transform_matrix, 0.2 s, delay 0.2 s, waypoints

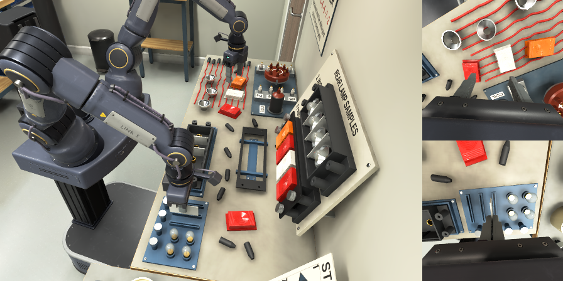R 471 -242 93, 0 1 -100, 17 -99 -1, 1. L 435 414 133, 0 0 -100, 34 94 0, 68. Base. Camera 681 -679 773, -22 71 -67, 95 31 2
right matrix: 0.986 0.167 0.003 0.471 0.167 -0.986 0.006 -0.242 0.004 -0.006 -1.000 0.093; gripper: 0.001
left matrix: -0.939 0.344 0.004 0.435 0.344 0.939 -0.002 0.414 -0.005 0.000 -1.000 0.133; gripper: 0.068
base: 0.000 0.000 0.000

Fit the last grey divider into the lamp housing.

right matrix: 0.986 0.166 0.001 0.446 0.166 -0.986 0.007 -0.166 0.002 -0.006 -1.000 0.113; gripper: 0.000
left matrix: -0.942 0.337 0.000 0.435 0.337 0.941 -0.006 0.414 -0.002 -0.006 -1.000 0.133
